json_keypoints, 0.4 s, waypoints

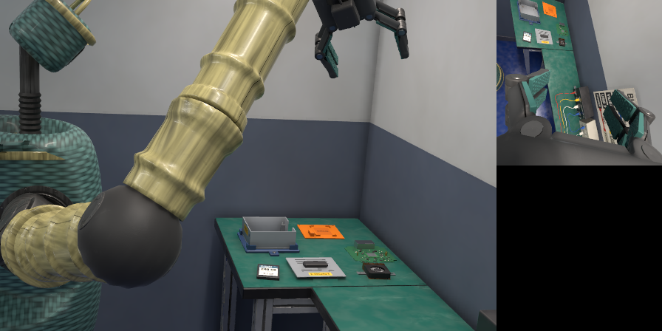R 585 -427 1361, 56 36 -75, 79 -50 35, 100. Base. Camera 146 -1425 1430, 24 94 -23, 97 -23 6
{"arm": {"points": [517.7, -470.2, 1450.1, 536.8, -396.8, 1339.3, 632.4, -456.4, 1381.7]}, "base": [0.0, 0.0, 0.000]}

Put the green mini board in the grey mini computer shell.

{"arm": {"points": [579.9, -362.7, 1380.2, 603.6, -303.8, 1269.1, 677.1, -342.9, 1299.4]}, "base": [-0.1, 0.0, 0.000]}
